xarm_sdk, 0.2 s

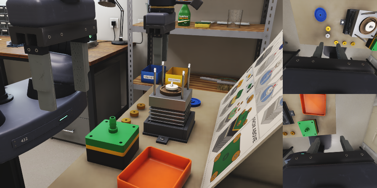R 450 -189 176, 0 0 -100, 11 -99 0, 65. L 434 188 141, 0 0 -100, 10 -100 0, 40. Camera 691 -430 301, -42 83 -37, 89 46 0
right.set_servo_cartesian([450.0, -189.3, 176.2, 179.9, 0.1, 6.1])
right.set_gripper_position(500)
left.set_servo_cartesian([434.0, 188.1, 140.7, 179.9, -0.2, 5.7])
left.set_gripper_position(311)

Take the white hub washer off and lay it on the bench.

right.set_servo_cartesian([450.1, -189.5, 176.2, 179.9, 0.1, 6.1])
left.set_servo_cartesian([454.9, 158.4, 190.1, 180.0, -0.1, 5.7])
